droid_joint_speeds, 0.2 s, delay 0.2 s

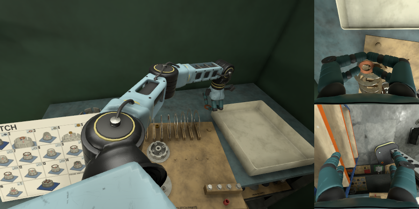R joints 84 118 -74 120 -82 97 23, 272 -500 271, -1 0 -100, -95 32 1, 112, tips 19 -66 131, 19 66 131, -19 66 131, -19 -66 131. L joints 78 54 -85 50 -92 81 -108, 557 485 130, 2 -1 -100, -24 -97 0, 0, tips 18 7 108, 19 -7 108, -19 -21 109, -19 21 109. Torso joints 743. Base. Head 67 42. Camera 85 77 651, 29 69 -66, 92 -39 0

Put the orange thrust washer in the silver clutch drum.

[0.00, 0.00, 0.00, 0.00, 0.00, 0.00, 0.00, 0.00, 0.000, 0.000, 0.000, 0.000, 0.000, 0.000, 0.000, 0.000, 0.000, 0.000, 0.000, 0.000, 0.00, 0.02, 0.00, 0.04, 0.00, 0.00, 0.02, 1.00, 0.000, 0.000, 0.000, 0.000, 0.000, 0.000, 0.000, 0.000, 0.000, 0.000, 0.000, 0.000, 0.000, 0.000, 0.000, 0.00, 0.00, 0.00]
